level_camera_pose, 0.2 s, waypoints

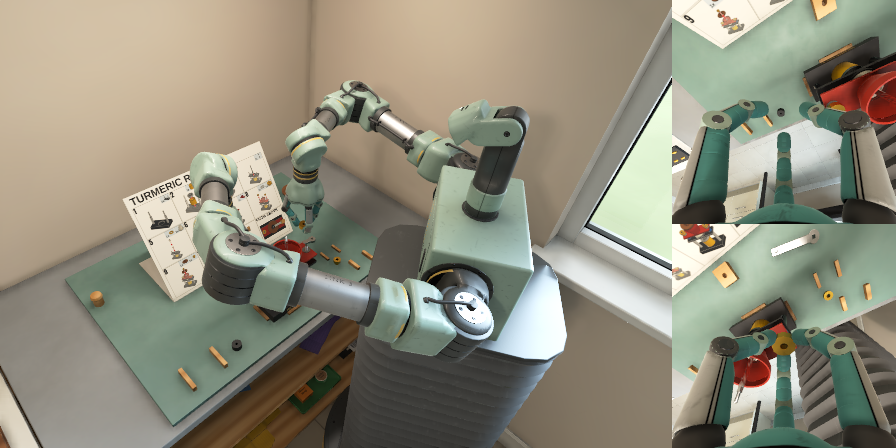R -33 774 864, 0 100 1, 97 1 -24, 22, tips 0 -18 146, 17 9 146, -17 9 146. L -209 764 724, 0 100 0, 66 0 75, 41, tips 0 28 147, 25 -14 147, -25 -14 147. Base. Camera 986, 4 67 75, 100 -6 0
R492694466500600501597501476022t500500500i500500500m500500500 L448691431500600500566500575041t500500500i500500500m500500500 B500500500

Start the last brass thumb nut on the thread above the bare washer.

R493695459500600500598500479007t500509496i488493494m513493494
